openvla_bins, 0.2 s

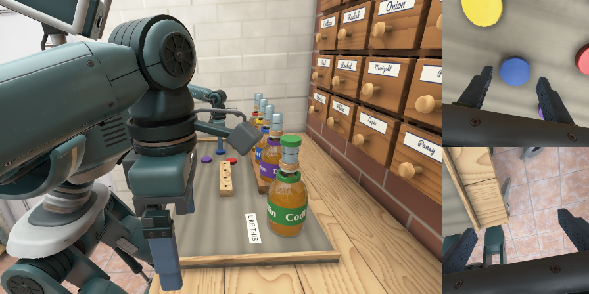R -50 110 292, 5 92 38, 0 38 -93, 110. L -2 -13 1054, 5 92 39, 0 39 -92, 60. Base. Camera 443, -5 -92 -38

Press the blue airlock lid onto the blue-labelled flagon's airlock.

128 128 128 128 128 128 255 128 138 132 128 128 128 139 128 128 128
